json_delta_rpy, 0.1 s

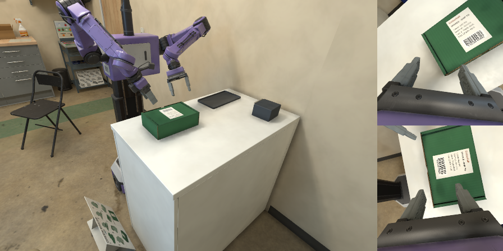R 523 -125 1058, 2 49 -87, 100 -2 1, 64. L 501 72 1045, 60 -10 -79, -60 -72 -36, 84. Base. Camera 1309 -523 1442, -66 54 -52, 61 79 4

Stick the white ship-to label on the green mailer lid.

{"right": {"position": {"x": -10.0, "y": -24.2, "z": 4.2}, "rotation": {"roll": -0.1, "pitch": 0.0, "yaw": 0.3}}, "left": {"position": {"x": -10.5, "y": -20.2, "z": -5.9}, "rotation": {"roll": -2.9, "pitch": 2.6, "yaw": 7.2}}}
